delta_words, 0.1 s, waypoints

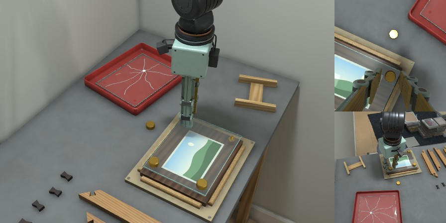R 74 732 795, 0 100 0, 23 0 97, 44. Camera 808, 2 68 74, 100 -2 0

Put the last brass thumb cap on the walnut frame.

R up 5 ccw 6
